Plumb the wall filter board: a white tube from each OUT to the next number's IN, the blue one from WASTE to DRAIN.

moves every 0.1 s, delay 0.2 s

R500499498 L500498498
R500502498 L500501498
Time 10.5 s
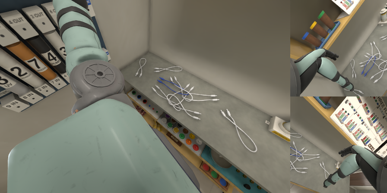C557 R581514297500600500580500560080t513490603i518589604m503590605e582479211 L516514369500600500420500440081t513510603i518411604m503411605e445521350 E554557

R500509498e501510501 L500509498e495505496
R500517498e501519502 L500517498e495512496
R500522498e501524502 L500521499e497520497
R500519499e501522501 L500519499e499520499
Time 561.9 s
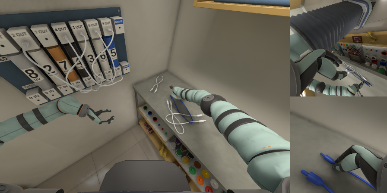C547 R576657390491594532596499529000t513533605i513549607m505536563e570576308 L453617323571539559458456579025t513480605i518442605m504441605e374571258 E500546

Rt503526487i506468484m500500497
Rt503529485i506466482m500500497
Rm500500497
Rm500500497
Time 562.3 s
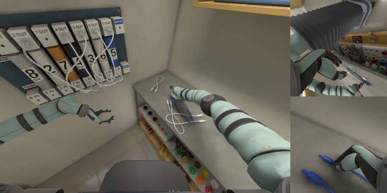C547 R576657390490594532596500529000t513534605i513548607m505536561e570576308 L453617323571539559458456579025t513480605i518442605m504441605e374571258 E500546

R501499498
R501493498m500500497
R503485497500502500500t503528486i506468483
R510479490500508500500t501520491i504475489m500500497
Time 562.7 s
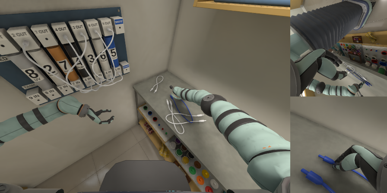C547 R576657390490594532596500529000t513534605i514548607m505537557e571576308 L453617323571539559458456579025t513480605i518442605m504441605e374571258 E500546

R516476485500513500500t501514495i503481493
R518475483500515500500t500511496i502484494m500501499
R519475482500516500500t501513496i503482494
R519477483499516501500t501509497i503486495m500500501
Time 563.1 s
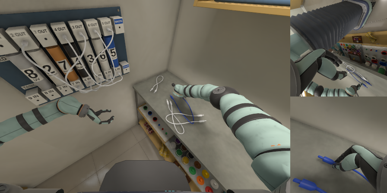C547 R580650386494594533598500519000t513534605i514548607m506537554e577566309 L453617322571539559458456579025t513480605i518442605m504441605e373571257 E500546

R519479482499516501500t500510497i502485495m500500502
R519480481500516500500t498512496i498484494m500500503
R519481479500516500500t499513496i500482494m500500502
R520482478499517500500t501514495i503481493
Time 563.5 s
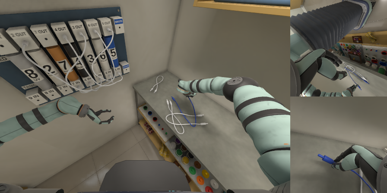C547 R588640379501594533600500495000t515534605i516548607m505537555e584555309 L453617322571539559458456579025t513480605i518442605m504441605e373571257 E500546

R521483477499517500500
R520484476499517500500t501510497i503487496m500500501
R520485475499517500500t501511496i503487495
R520486475500517500500t501513496i503485495
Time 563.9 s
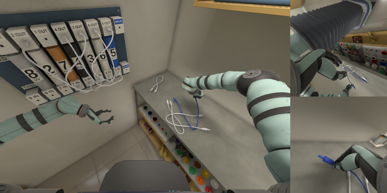C547 R597633370510594532595501470000t513533606i513547606m505537557e590547307 L453617322571539559458456579025t513480605i518442605m504441605e373571257 E500546

R520487475500517500500t500514495i501484494
R519487475499516499500t499516495i500484494
R518487474499516500500t499517494i500482493
R517487474500516500500t500517493i501481492m500500499
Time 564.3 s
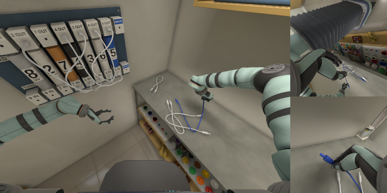C547 R606627359517594529584501447000t515532606i517546607m505537558e597542304 L453617322571539559458456579025t513480605i518442605m504441605e373571257 E500546

R516487474499515500500t500518493i501480492
R516487473499514500500t501520492i502478491
R515487473500514500500t501520492i502478490m500500499
R514487472500514500500t501522491i503477490
